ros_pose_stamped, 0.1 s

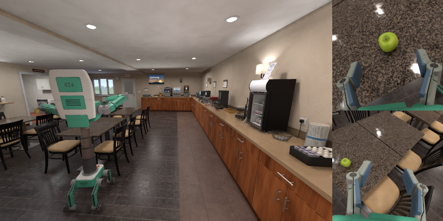R 515 -36 1236, 75 41 -52, 47 -88 -2, 60. L 483 370 916, 68 -25 -69, -39 -92 -6, 96. Base. Camera -1572 -1014 1556, 98 -2 -19, -2 -100 0
right_pose: {position: {x: 0.5150, y: -0.0360, z: 1.2361}, orientation: {x: -0.847, y: -0.208, z: -0.473, w: 0.126}}
right_gripper: {position: 0.0602}
left_pose: {position: {x: 0.4834, y: 0.3696, z: 0.9161}, orientation: {x: 0.898, y: -0.194, z: 0.391, w: 0.053}}
left_gripper: {position: 0.0956}
base: {forward: 0.0000, left: 0.0000, turn_left: 0.000}

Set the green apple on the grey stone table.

right_pose: {position: {x: 0.5152, y: -0.0358, z: 1.2361}, orientation: {x: -0.847, y: -0.208, z: -0.473, w: 0.126}}
left_pose: {position: {x: 0.4814, y: 0.3711, z: 0.9199}, orientation: {x: 0.902, y: -0.192, z: 0.383, w: 0.053}}
base: {forward: 0.0001, left: 0.0000, turn_left: 0.000}
